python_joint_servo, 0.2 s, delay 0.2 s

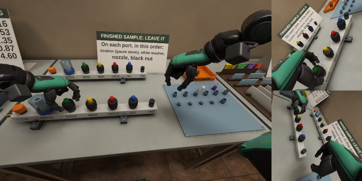R joints 69 104 -42 138 107 -60 4, 368 -260 172, 0 0 -100, 82 57 0, 13, tips 15 27 124, 15 66 126, 7 43 74, -10 40 66, -22 39 59. L joints 131 60 -122 123 93 -42 15, 461 113 94, 0 -1 -100, -67 74 -1, 45, tips 15 -17 125, 24 -77 125, 6 -77 125, -10 -41 66, -22 -39 59. Torso joints 220. Base. Head -19 36. Camera 149 -29 408, 67 -26 -69, -32 -95 5
right.servo_j([1.205, 1.821, -0.729, 2.409, 1.871, -1.055, 0.062])
right.gripper.move(0.013)
right.move_thumb(0.015, 0.027, 0.124)
right.move_index(0.015, 0.066, 0.126)
right.move_middle(0.007, 0.043, 0.074)
right.move_ring(-0.010, 0.040, 0.066)
right.move_little(-0.022, 0.039, 0.059)
left.servo_j([2.279, 1.044, -2.123, 2.147, 1.621, -0.735, 0.255])
left.gripper.move(0.045)
left.move_thumb(0.015, -0.017, 0.125)
left.move_index(0.024, -0.077, 0.125)
left.move_middle(0.006, -0.077, 0.125)
left.move_ring(-0.010, -0.041, 0.066)
left.move_little(-0.022, -0.039, 0.059)
torso.move(0.220)
base.move(0.000, 0.000, 0.000)
head.move(-0.330, 0.620)

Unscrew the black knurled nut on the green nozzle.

right.servo_j([1.205, 1.824, -0.732, 2.409, 1.873, -1.053, 0.058])
right.move_middle(0.007, 0.044, 0.074)
right.move_little(-0.022, 0.040, 0.059)
left.servo_j([1.896, 0.975, -1.728, 1.834, 2.136, -1.072, -0.852])
left.move_thumb(0.015, -0.017, 0.124)
left.move_index(0.024, -0.076, 0.125)
left.move_ring(-0.010, -0.040, 0.066)
left.move_little(-0.021, -0.039, 0.059)
